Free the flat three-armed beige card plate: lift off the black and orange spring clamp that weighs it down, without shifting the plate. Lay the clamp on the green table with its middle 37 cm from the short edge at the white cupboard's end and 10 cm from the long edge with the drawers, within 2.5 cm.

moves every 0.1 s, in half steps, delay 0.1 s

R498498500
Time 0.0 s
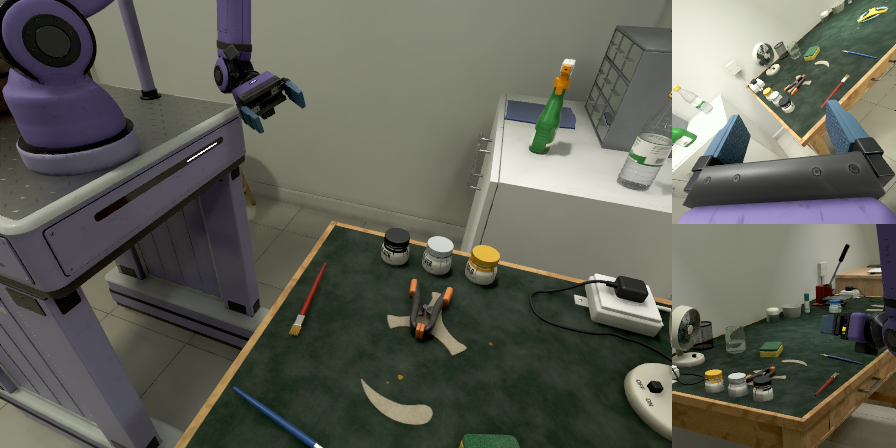C536 R474566438561515422423531445094e447455482

R505502489504502504500
R515508474509504507500
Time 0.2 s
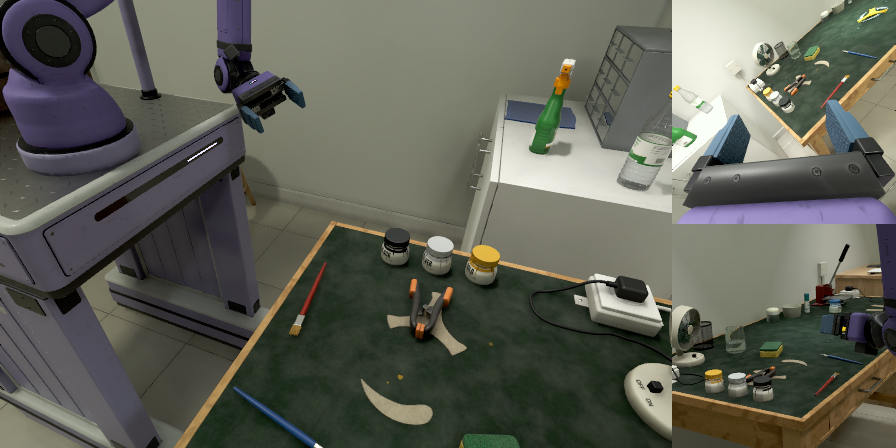C536 R475566438561515422422531445094e447455482

R527514457516508512500
R538518443522512516500
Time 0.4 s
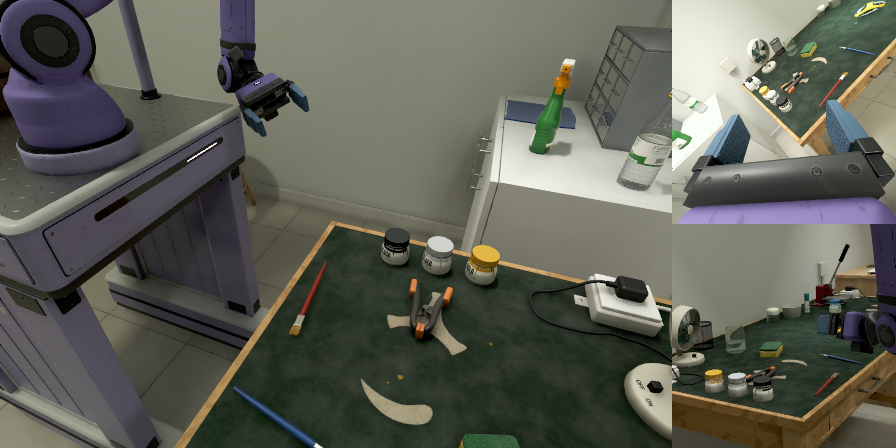C536 R477568434559521422420530448094e449453479

R545520436524514517500
R547524432526514517500
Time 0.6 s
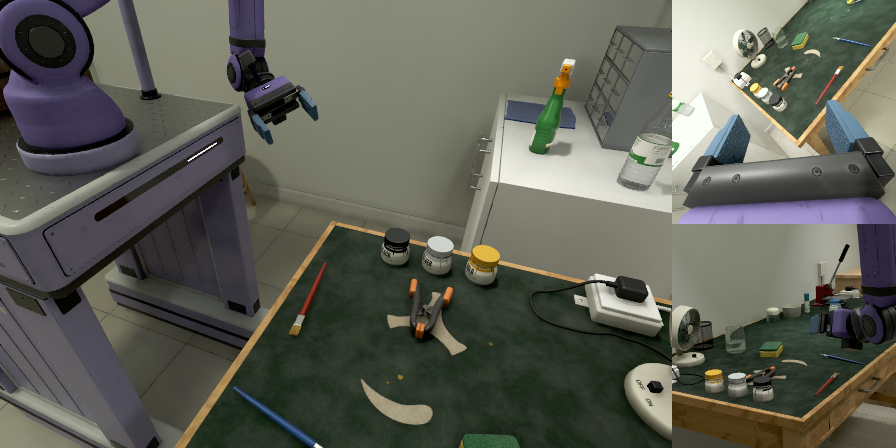C536 R481569430555529421417530453094e452451471

R545524432528514515500
R547524434530516515500
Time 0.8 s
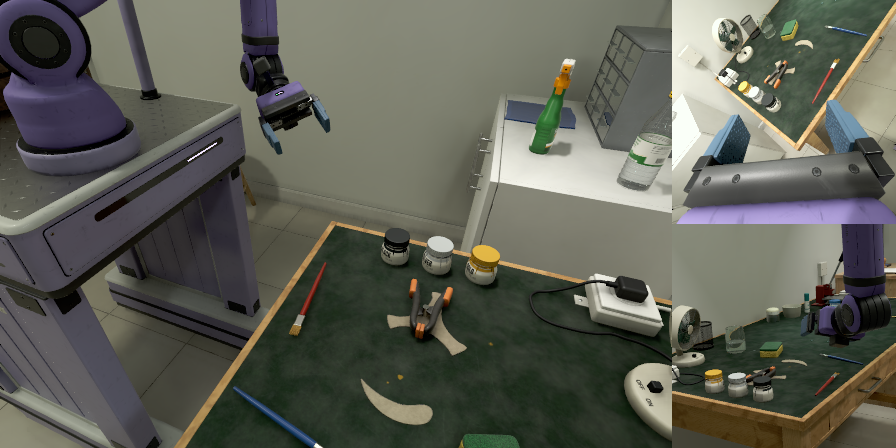C536 R486572422548540422412528461094e456448462

R547522434530516513500
R549524432529516511500
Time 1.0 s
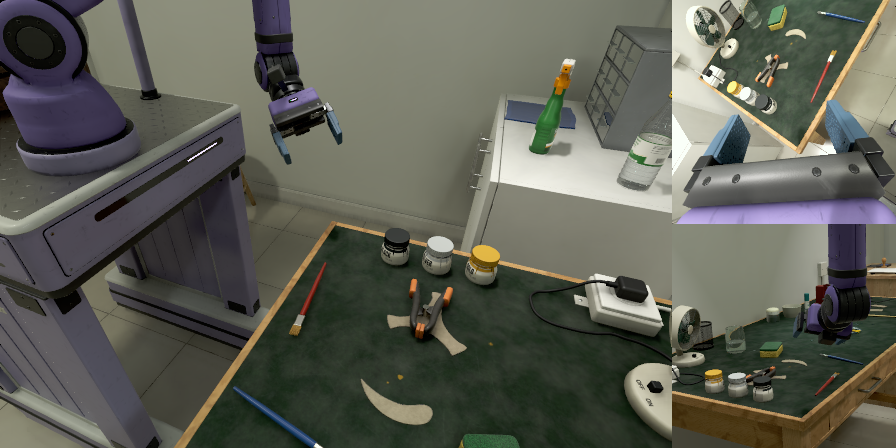C536 R492575415540551424409527469094e459446452

R547526434529516509500
R549526432529516509500
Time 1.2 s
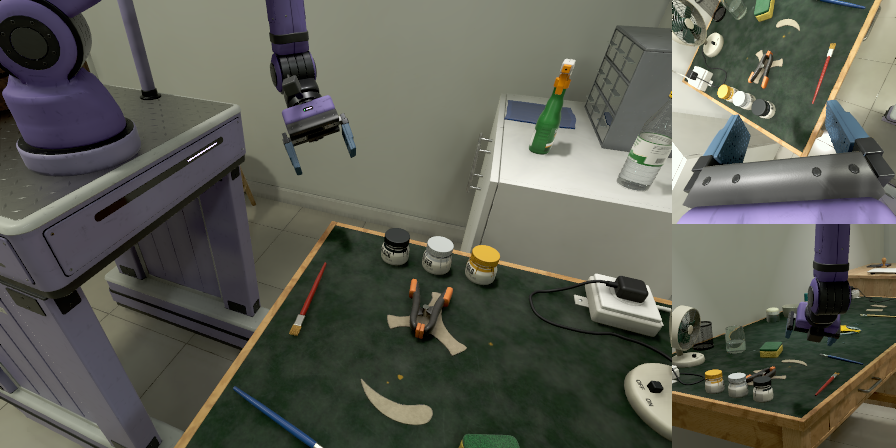C536 R499579405531563429405525480094e462445443

R549526432529516507500
R549526434527518505500
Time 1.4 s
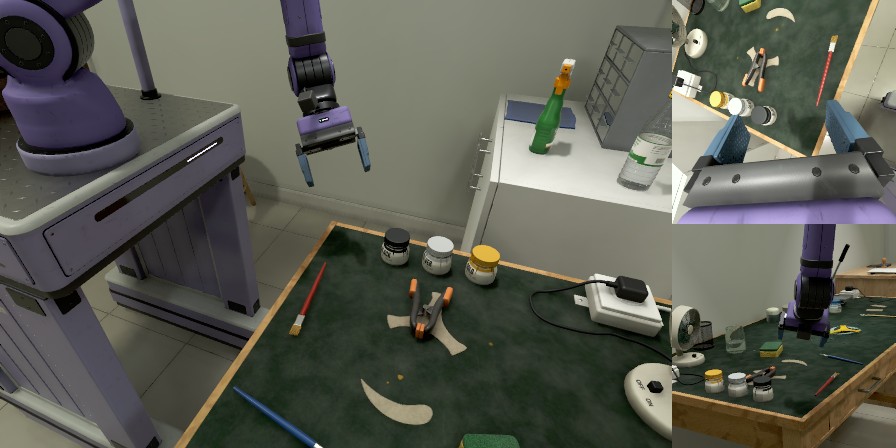C536 R505582397525572435403523489094e465445435

R549528434525520503500
R549530434524520501500
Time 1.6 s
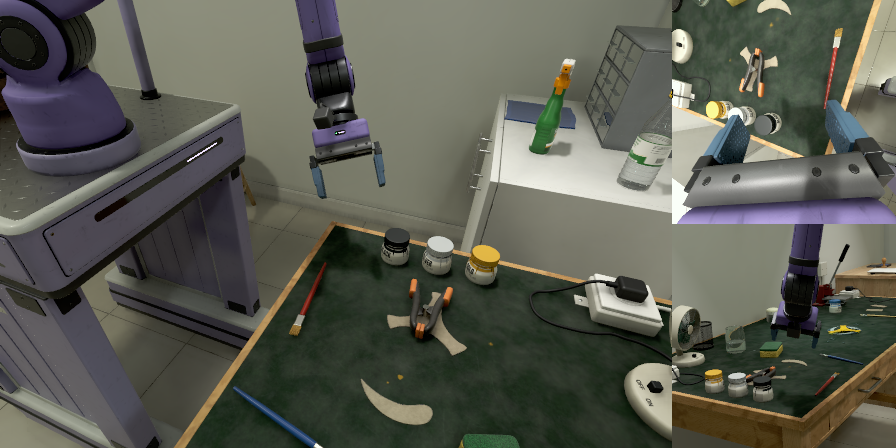C536 R510586390519578441402522499094e467447427

R549530436522518499500
R549530436520518500500
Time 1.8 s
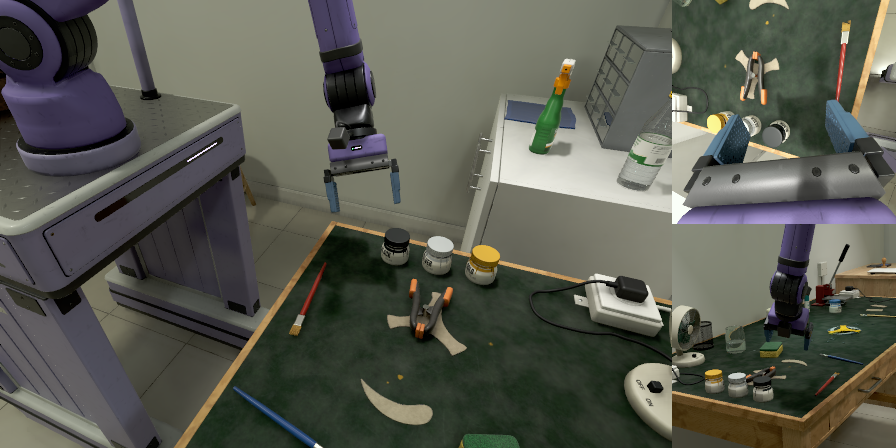C536 R516589383514583447403521508094e471449419

R547530438518518500500
R545532440516520498500
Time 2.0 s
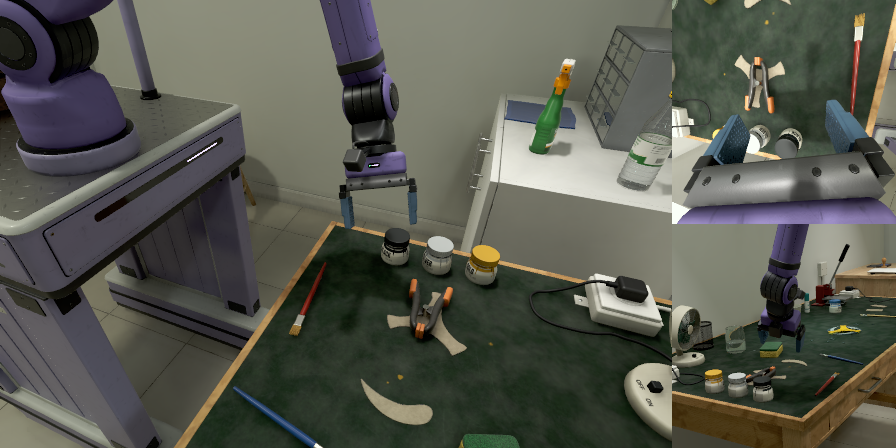C536 R520592377511586451403520514094e474453410

R545536438512520497500
R544536441508518497500
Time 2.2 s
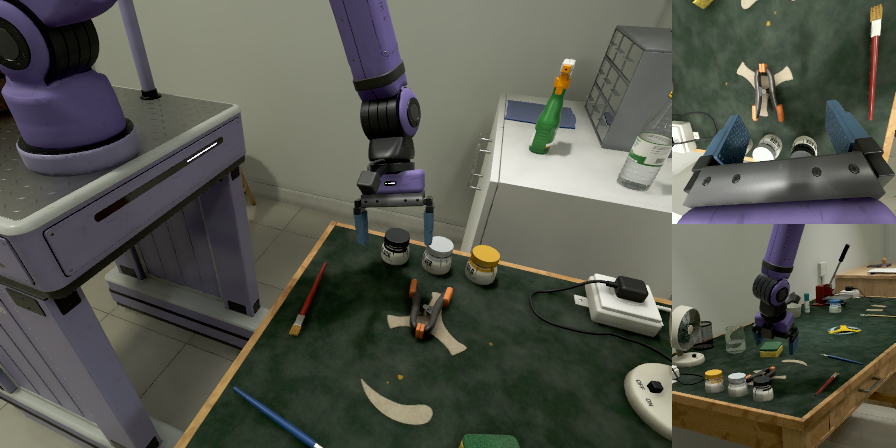C536 R527597369507590456405519525094e476457400

R536532450504516498500
R528524463502514500500
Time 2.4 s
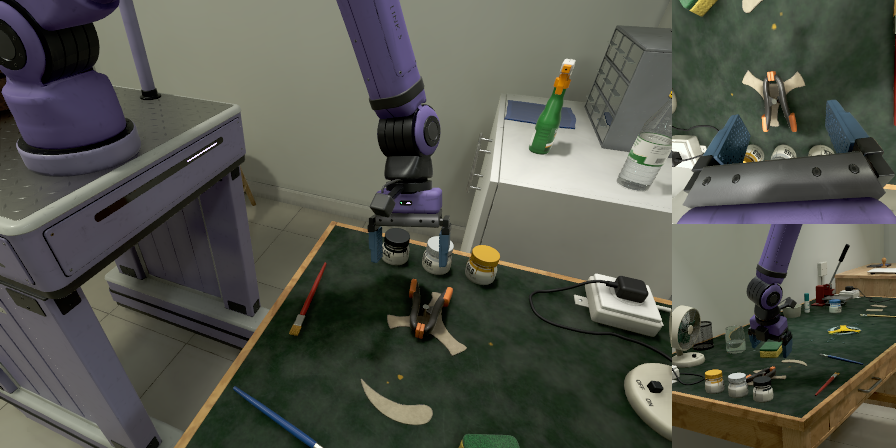C536 R532601362504591458407519532094e479463393

R516514480502508500500
R503504492
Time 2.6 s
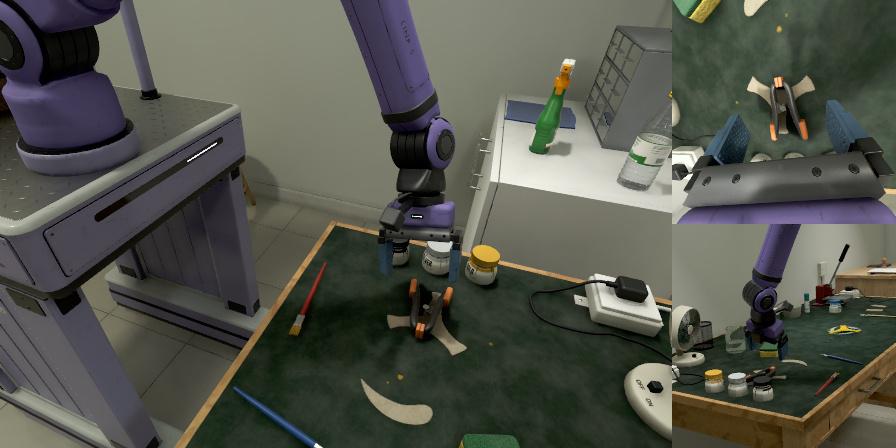C536 R535604359502591459409519537094e480467389

R500498500
hold
hold
